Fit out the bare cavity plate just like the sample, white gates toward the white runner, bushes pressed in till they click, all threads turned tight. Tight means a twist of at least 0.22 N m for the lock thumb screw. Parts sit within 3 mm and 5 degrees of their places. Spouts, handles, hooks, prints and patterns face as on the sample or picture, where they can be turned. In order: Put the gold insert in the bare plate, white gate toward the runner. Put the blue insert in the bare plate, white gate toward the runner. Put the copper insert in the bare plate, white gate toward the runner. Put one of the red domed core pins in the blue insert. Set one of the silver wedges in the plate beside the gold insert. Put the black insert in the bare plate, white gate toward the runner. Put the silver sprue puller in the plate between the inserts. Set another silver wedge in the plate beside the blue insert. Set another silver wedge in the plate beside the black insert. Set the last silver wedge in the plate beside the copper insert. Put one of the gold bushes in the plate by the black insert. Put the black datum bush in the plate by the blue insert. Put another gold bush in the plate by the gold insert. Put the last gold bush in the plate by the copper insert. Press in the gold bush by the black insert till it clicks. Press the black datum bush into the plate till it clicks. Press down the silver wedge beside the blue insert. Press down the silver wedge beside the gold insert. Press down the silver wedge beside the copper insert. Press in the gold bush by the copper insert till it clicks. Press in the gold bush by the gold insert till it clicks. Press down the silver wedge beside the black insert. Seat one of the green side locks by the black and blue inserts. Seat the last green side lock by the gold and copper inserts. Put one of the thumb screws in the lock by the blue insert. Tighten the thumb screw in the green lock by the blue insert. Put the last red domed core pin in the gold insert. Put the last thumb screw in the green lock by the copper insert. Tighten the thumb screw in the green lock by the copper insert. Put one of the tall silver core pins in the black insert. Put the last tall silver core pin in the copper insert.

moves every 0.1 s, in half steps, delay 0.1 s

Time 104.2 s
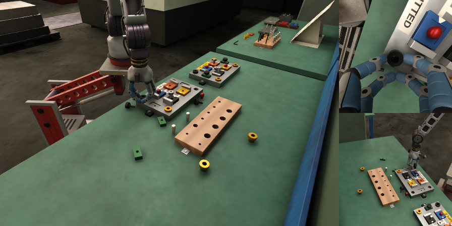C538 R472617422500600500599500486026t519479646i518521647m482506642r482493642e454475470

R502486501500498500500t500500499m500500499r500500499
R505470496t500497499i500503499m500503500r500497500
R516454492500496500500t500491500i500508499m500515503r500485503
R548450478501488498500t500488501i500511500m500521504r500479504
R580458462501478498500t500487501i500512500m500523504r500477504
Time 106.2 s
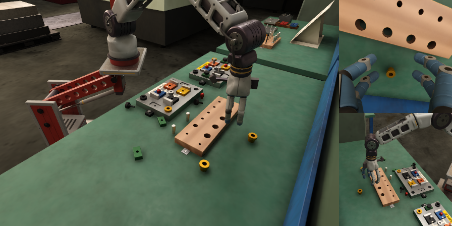C538 R561605381514599500525497597067t519458647i518542647m482541647r482459647e495512450

R597518455491474491500
R568534468495486494500
R535538483
R513524492497500498500
hold
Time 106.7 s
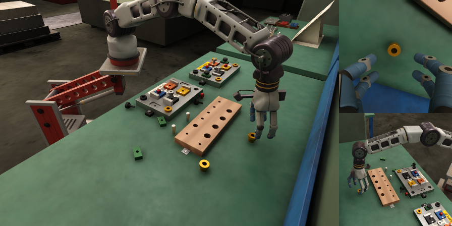C538 R576611374519598498513499599067t519458647i518542647m482541647r482459647e503531445

hold
R500500500
R500504500t500502500i500498500m500498500r500502500
R498524499t500505500i500495500m500495500r500505500
R500544497t500508500i500492500m500491500r500509500
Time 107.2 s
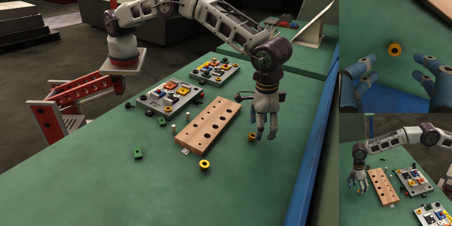C538 R576614374519598497513500599064t519460647i518540647m482539647r482460647e503532445

R500542497t500510500i500489500m500489500r500511500
R500526500t500511500i500488500m500489500r500511500
R500510500t500511500i500488500m500489500r500511500
R500504500t500511500i500488500m500488500r500512500
Rt500511500i500489500m500488500r500512500
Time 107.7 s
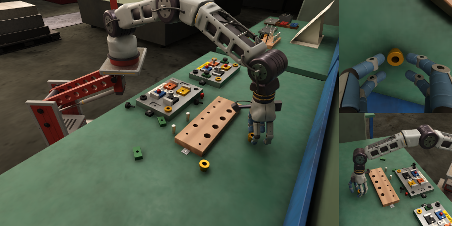C538 R576620374519598497513500599031t519477647i518524647m482523647r482477647e504535444

Rt500505498i500493498m500493498r500506498
Rt500518492i500474488m500476489r500523489
Rt500532482i500455471m500460473r500539474
Rt500540475i500448460m500457465r500543466
Rm500465472r500535473
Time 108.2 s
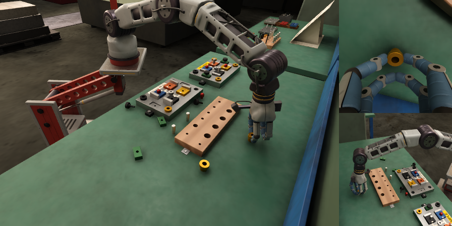C538 R576620374519598497513500599023t519481646i518519646m482504640r482495640e504535444

R500494500t499540475i500447460m500464472r500536473
R498476506
R492456514
R475450544
R460456572
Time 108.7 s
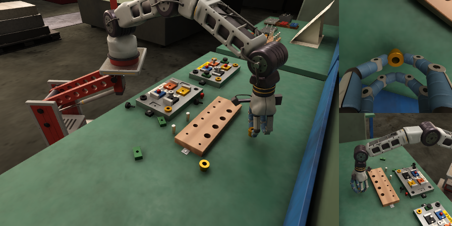C538 R575614376519598497513501599022t518482645i518520646m482504641r482495640e503530445

R448468595
R441486605502500501500
R437494613
R437500613
R436500612
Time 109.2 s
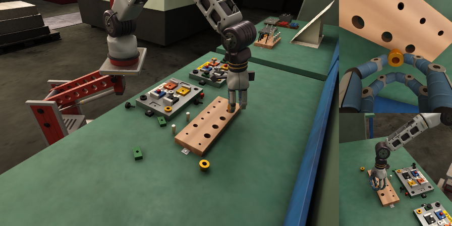C538 R560609403519598497513501599022t517482645i518520646m482504641r482495640e493500460

R436500612
R437500613
R439500611
R438500608502498501500
R442500604
